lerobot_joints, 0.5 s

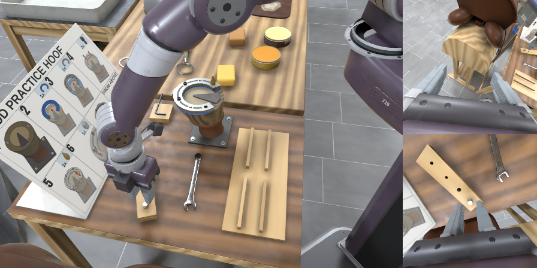R joints 16 67 23 55 0 36 -54, 530 -324 75, -1 0 -100, -62 79 1, 29. L joints 28 -10 55 131 128 46 3, 358 202 297, 69 -28 -67, -37 -93 0, 94. Torso joints 868. Base. Camera 590 100 699, -31 -60 -74, -86 51 -5
{"right_j1.pos": 15.9, "right_j2.pos": 67.0, "right_j3.pos": 22.6, "right_j4.pos": 55.1, "right_j5.pos": -0.3, "right_j6.pos": 35.9, "right_j7.pos": -53.8, "right_grip.pos": 30, "left_j1.pos": 28.0, "left_j2.pos": -9.6, "left_j3.pos": 54.9, "left_j4.pos": 131.4, "left_j5.pos": 127.6, "left_j6.pos": 46.1, "left_j7.pos": 3.5, "left_grip.pos": 100, "t1.pos": 868.3, "forward.pos": 0.0, "left.pos": 0.0, "turn_left.pos": 0.0}

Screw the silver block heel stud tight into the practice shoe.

{"right_j1.pos": 15.7, "right_j2.pos": 67.6, "right_j3.pos": 22.4, "right_j4.pos": 54.6, "right_j5.pos": -0.6, "right_j6.pos": 35.6, "right_j7.pos": -55.6, "right_grip.pos": 30, "left_j1.pos": 28.0, "left_j2.pos": -9.6, "left_j3.pos": 54.9, "left_j4.pos": 131.4, "left_j5.pos": 127.6, "left_j6.pos": 46.1, "left_j7.pos": 3.5, "left_grip.pos": 100, "t1.pos": 868.3, "forward.pos": 0.0, "left.pos": 0.0, "turn_left.pos": 0.0}
